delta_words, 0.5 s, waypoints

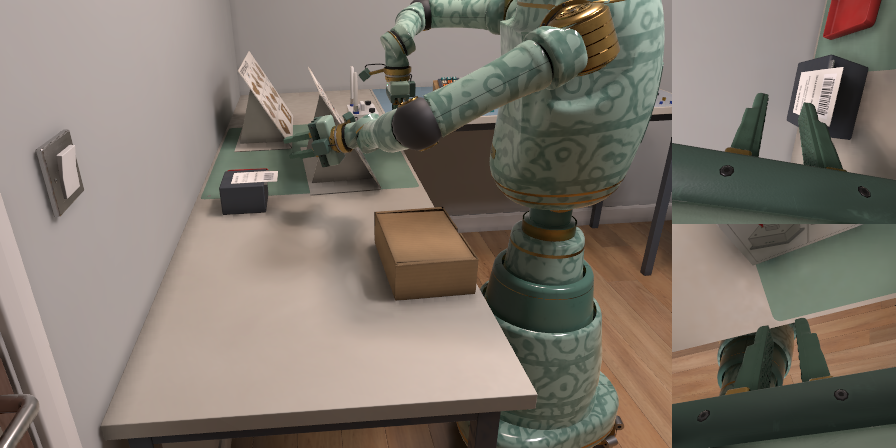R 147 403 1433, 0 100 1, -3 -1 100, 22. L -122 413 1303, -90 24 37, 27 96 1, 30. Base. Camera 1370, -2 43 90, 100 4 0

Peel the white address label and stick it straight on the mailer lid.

R right 0 L left 19 down 67 away 6 B500500500
